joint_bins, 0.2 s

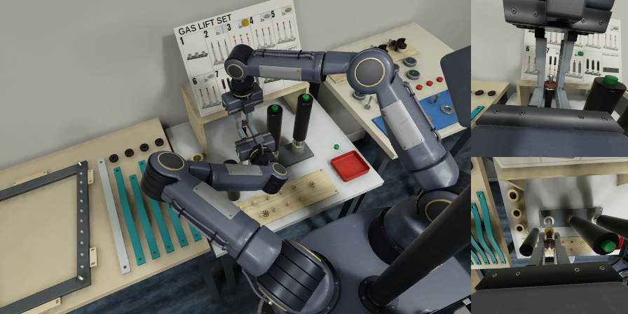R joints -25 63 19 52 -34 82 43, 550 89 288, 0 0 -100, 4 -100 0, 22. L joints 24 70 41 124 -5 -90 -59, 555 89 264, 100 -4 -5, -4 -100 0, 22. Torso joints 540. Base. Camera -94 349 1051, 56 -19 -81, -39 -92 -5

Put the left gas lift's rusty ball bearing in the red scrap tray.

134 126 138 131 121 129 73 0 128 131 131 127 128 127 124 0 127 128 128 128
